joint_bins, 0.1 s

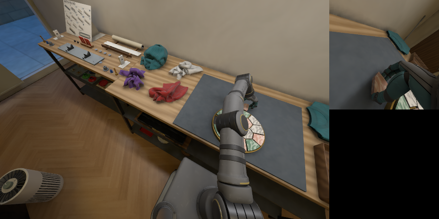R joints -27 74 -54 41 15 71 81, 650 -8 29, 1 0 -100, 23 -97 0, 43, tips 12 10 105, 18 67 106, 3 64 106. Torso joints 475. Base. Camera 2 196 636, 49 29 -82, 51 -86 0

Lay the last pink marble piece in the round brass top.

128 128 128 128 128 128 128 89 128 131 128 128 126 127 128 127 128 128 128 128 128
